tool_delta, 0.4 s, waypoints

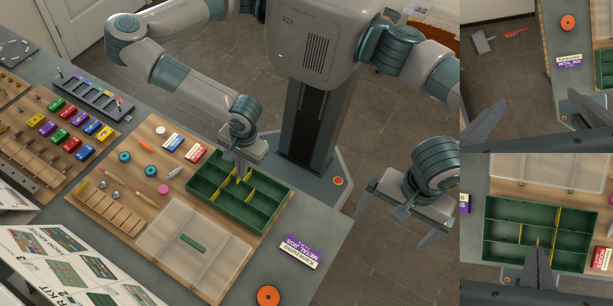R 21 955 601, -1 100 0, -82 -1 57, 1. L 334 794 354, 0 100 0, -82 0 57, 128. Base. Camera 1053, -1 82 57, 100 1 0

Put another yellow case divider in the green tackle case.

R466457517501500500499 L500500500500500500500 B500500500
